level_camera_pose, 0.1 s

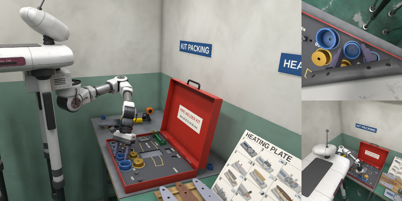R -145 631 1051, -17 94 -29, -85 1 53, 55. Base. Camera 676, 0 30 95, 100 -1 0
R464658513483594471415501553055 B500500500

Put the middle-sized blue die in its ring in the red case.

R464652514484594471414501551055
